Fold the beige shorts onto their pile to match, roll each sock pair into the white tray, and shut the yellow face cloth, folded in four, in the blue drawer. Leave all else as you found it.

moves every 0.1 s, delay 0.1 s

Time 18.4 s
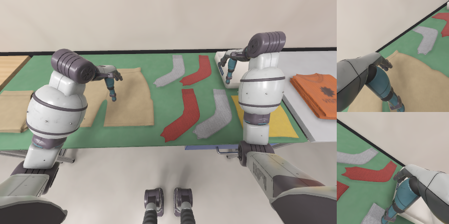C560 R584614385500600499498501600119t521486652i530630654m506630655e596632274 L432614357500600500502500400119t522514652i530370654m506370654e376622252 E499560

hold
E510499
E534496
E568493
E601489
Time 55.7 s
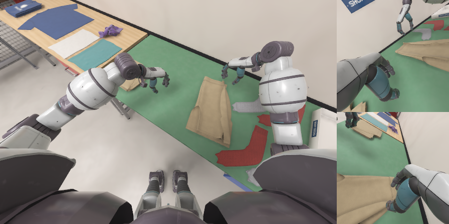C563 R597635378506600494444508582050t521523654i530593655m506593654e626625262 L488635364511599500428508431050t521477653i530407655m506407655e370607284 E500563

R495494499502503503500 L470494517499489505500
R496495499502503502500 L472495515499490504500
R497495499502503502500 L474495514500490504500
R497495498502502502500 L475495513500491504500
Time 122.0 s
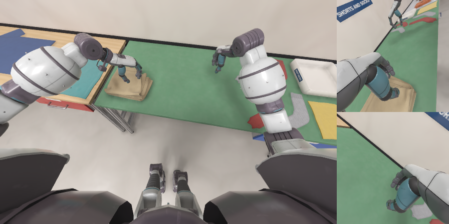C563 R576626395500600500500500600044t522526653i530591654m506591654e622621276 L449626374500600500417500444045t521474653i530410654m506409655e350582278 E500563

B495458509
B495458509
B495458509
B495457509
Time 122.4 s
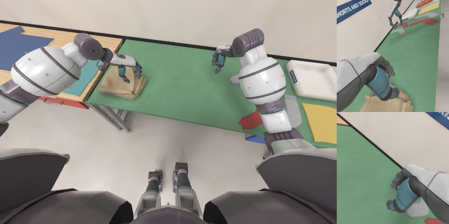C563 R576626395500600500500500600044t522526653i530591654m506591654e622621276 L448626373500600500417500444045t521474653i530410654m506409655e350582278 E500563

B495456509
B495456509
B495457509
B495457509
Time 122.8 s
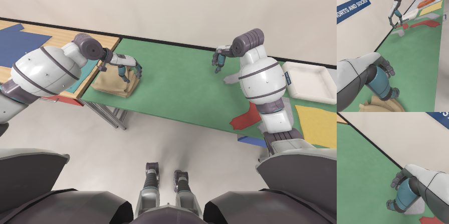C563 R576626395500600500500500600044t522526653i530591654m506591654e622621276 L448626373500600500417500444045t521474653i530410654m506409655e350582278 E500563

B495456510
B495456510
B495456509
B495457509
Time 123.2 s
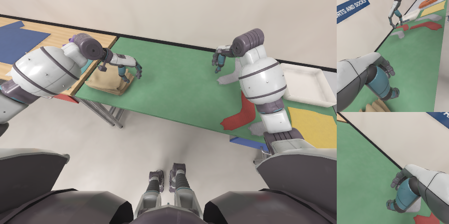C563 R576626395500600500500500600044t522526653i530591654m506591654e622621276 L449626373500600500417500444045t521474653i530410654m506409655e350582278 E500563

B495457509
B495457509
B495456509
B495456510
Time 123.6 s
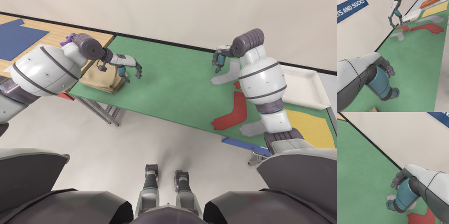C563 R576626395500600500500500600044t522526653i530591654m506591654e622621276 L449626373500600500417500444045t521474653i530410654m506409655e350582278 E500563

B495457510
B495457509
B495458509
B495458509
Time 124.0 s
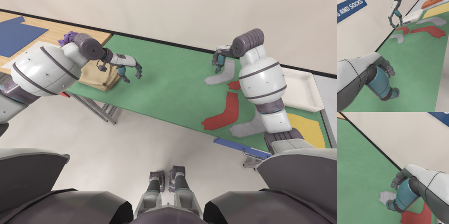C563 R576626395500600500500500600044t522526653i530591654m506591654e622621276 L448626373500600500417500444045t521474653i530410654m506409655e349582278 E500563

B495458509
B495458509
B495459509
B495459508
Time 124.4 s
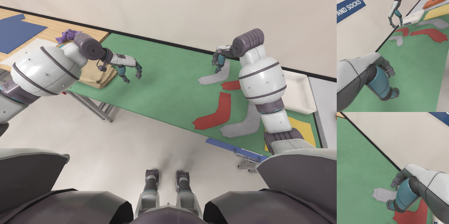C563 R576626395500600500500500600044t522526653i530591654m506591654e622621276 L448626373500600500417500444045t521474653i530410654m506409655e350582278 E500563

B495459508
B495460509
B496461509
B496461508
